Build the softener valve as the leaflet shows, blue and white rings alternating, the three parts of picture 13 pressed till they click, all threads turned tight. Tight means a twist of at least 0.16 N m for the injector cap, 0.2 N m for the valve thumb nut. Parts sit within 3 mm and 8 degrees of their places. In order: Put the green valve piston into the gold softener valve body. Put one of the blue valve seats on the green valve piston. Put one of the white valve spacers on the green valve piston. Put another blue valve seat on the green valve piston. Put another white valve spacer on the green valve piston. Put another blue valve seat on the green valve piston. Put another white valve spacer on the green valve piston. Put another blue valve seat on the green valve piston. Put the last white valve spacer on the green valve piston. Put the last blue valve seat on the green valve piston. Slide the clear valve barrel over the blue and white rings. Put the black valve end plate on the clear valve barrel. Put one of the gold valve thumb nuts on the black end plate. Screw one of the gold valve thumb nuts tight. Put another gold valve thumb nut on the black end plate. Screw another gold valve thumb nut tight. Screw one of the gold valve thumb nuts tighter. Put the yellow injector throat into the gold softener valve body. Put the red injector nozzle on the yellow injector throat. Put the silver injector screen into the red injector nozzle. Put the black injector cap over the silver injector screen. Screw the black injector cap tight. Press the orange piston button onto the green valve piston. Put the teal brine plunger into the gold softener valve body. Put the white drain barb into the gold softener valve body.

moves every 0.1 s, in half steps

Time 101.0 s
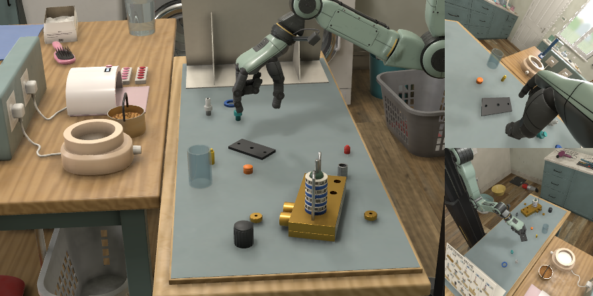C526 R515669662500600498403499477047t519511649i520602650m508552589r487548580e623644669

R474520597
R476520597
R475518599504502499500
R476518597
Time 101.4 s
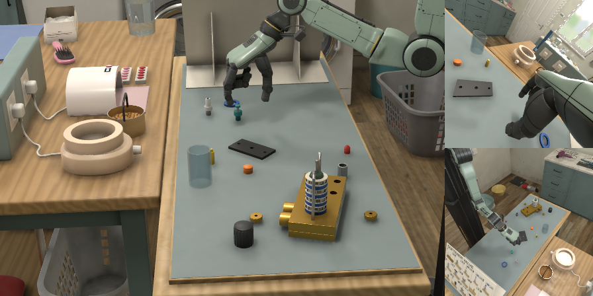C526 R509674687500600499402500478047t519511649i520602650m508552589r487548580e616643672

R476518597
R474520597
R474520597
R475520595
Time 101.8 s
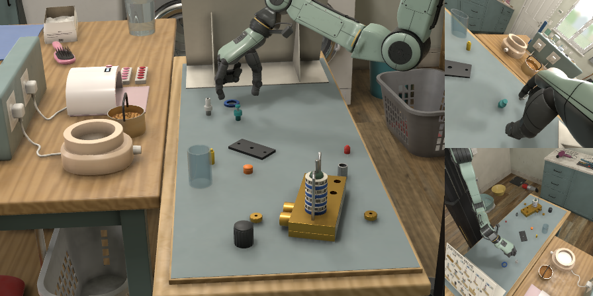C526 R504678706500600499402500478047t519511649i520602650m508552589r487548580e605642678

R476522589
R479524577
R483528560
R488530538
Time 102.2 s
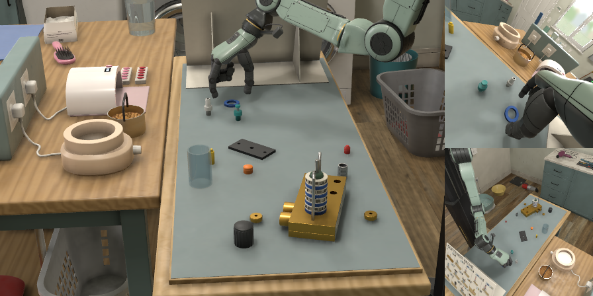C526 R499684724500600499402500478047t519511649i520602650m508552589r487548580e597639687

R496520517
hold
hold
hold
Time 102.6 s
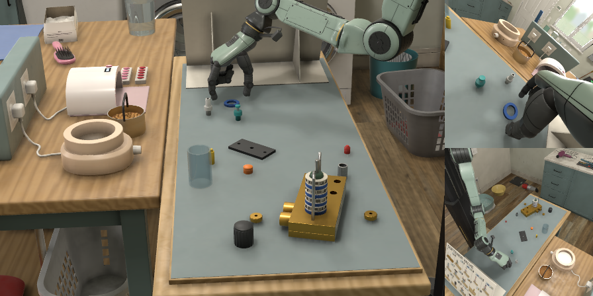C526 R499687726500600499402500478047t519511649i520602650m508552589r487548580e596639688

R500508498t500500499i499498497
R500516498t501504494i500495492
R501524496t500505492i500495492
R501528496502500500500t500503493i501496492
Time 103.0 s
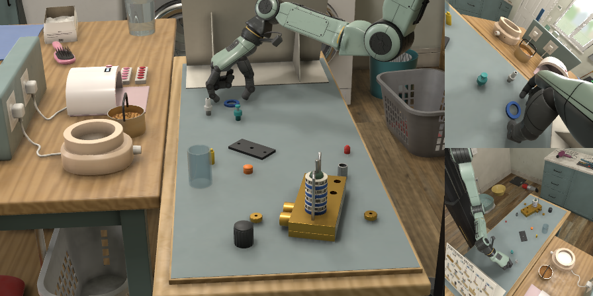C526 R499691725500600500402500478039t520516642i520596642m508552589r487548580e597639687

R500528498t500502494i501496492
R500524500t501505490i501496492
R500520500t502506490i502496492
R499520498t502506492i501496496
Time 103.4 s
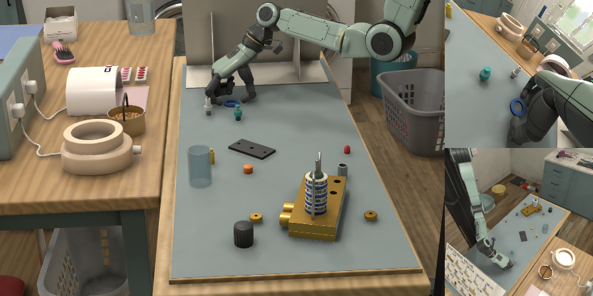C526 R499695725500600500402500478031t521521631i522590631m508552589r487548580e597639687

Rt502505496i501496498
Rt501504499i500495500
Ri500495500
Rt500502500i501495500
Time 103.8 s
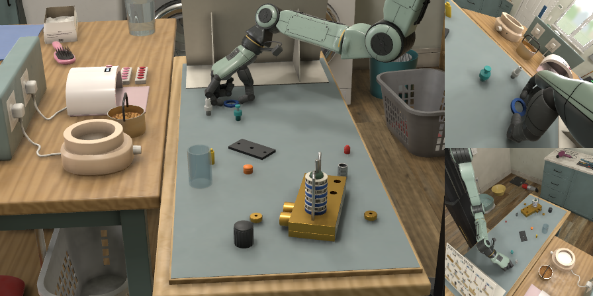C526 R499696725500600500402500478024t522526629i522585630m508552589r487548580e597639687

Rt500503500i500495500
Rt500504500i500495500
R500502500t500501500i500499500
Rt500503499i500497499m500500498r500500497
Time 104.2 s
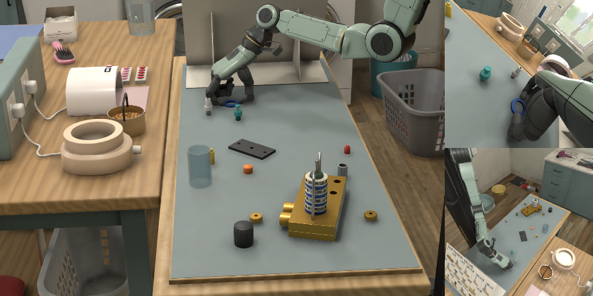C526 R499696725500600500402500478022t522527629i523583630m508552589r487548580e597639687

Rm500500496r500500496
Rt501504499i501496499
Rm500500496r500500497
Rm500500496r500501497
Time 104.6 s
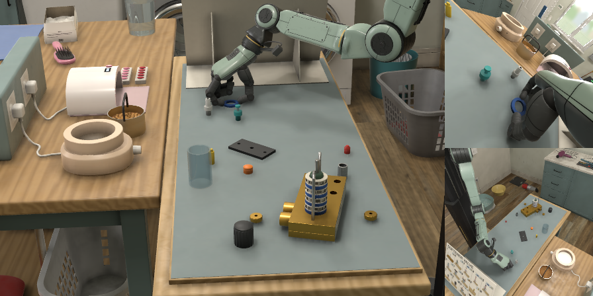C526 R499696725500600500402500478021t522528629i523583630m508553584r487548575e597639687

R500500500t500503499
R500484500
R501466496
R507446481t500504499i500495499m500500499r500501498
